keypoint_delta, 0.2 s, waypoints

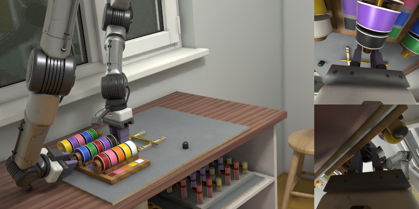R -322 578 1289, 53 31 79, -62 -51 60, 25. L -176 572 1430, 0 100 0, -71 0 70, 25. Camera 628, -3 31 95, 100 10 0

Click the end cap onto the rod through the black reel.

R498494492490515501490515501 L507500507
